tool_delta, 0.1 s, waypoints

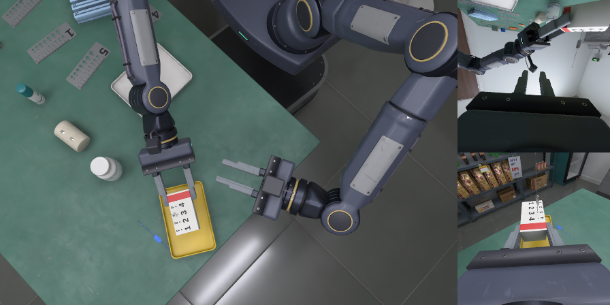R -114 842 39, 23 43 -87, -97 0 -25, 50. L -12 728 81, -94 10 33, -34 -1 -94, 24. Camera 951, -1 99 16, 100 1 0

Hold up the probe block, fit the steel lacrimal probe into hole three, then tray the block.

R469506529498501501490 L500500500500500500500
